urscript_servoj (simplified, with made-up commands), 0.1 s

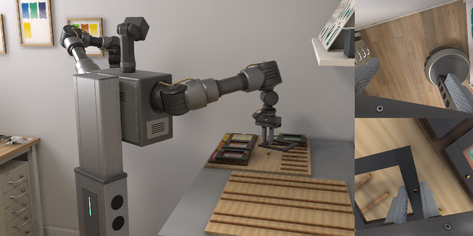R joints 106 34 -118 82 -73 16 133, 592 -338 81, 0 0 -100, -6 100 0, 21. L joints -10 125 9 116 -71 29 127, 375 517 230, 0 0 -100, 0 -100 0, 110. Torso joints 720. Base. Camera -1037 -1357 650, 69 68 -23, 70 -71 -1
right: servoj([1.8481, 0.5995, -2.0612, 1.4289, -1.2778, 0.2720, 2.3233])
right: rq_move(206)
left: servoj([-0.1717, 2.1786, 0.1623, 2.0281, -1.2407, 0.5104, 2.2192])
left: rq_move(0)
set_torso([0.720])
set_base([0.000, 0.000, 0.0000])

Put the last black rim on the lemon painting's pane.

right: servoj([1.8484, 0.6005, -2.0607, 1.4281, -1.2786, 0.2737, 2.3232])
right: rq_move(231)
left: servoj([-0.1703, 2.1787, 0.1624, 2.0301, -1.2412, 0.5100, 2.2206])
set_base([0.000, 0.000, 0.1201])
